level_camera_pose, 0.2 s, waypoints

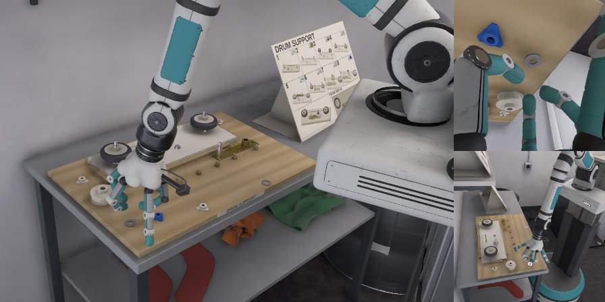R -166 693 937, -28 96 6, -95 -27 -19, 28, tips 0 -23 131, 109 -36 133, 13 17 131, -13 17 131, -108 -35 133. Base. Camera 748, 3 50 87, 100 -7 0
R458673484472596506405473481028t500500500i500500500m500500500r500500500l500500500 B500500500

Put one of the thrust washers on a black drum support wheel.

R458677483485599503403486482031t500499502i504499496m501502502r499502501l496499496
